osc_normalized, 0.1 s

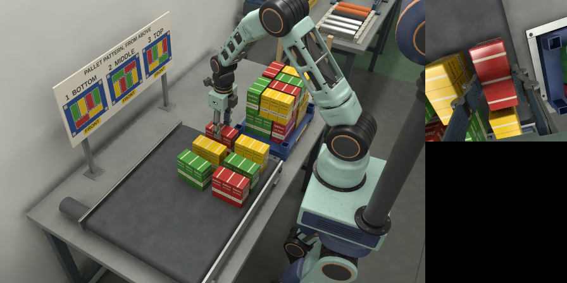R 460 -161 102, 0 0 -100, -17 -99 0, 51. Base. Camera 56 843 1065, 29 -66 -69, -91 -41 0

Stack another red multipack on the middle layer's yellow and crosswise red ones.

[0.000, 0.000, 0.088, 0.000, 0.000, 0.000, 0.45, 0.000, 0.000, 0.000]
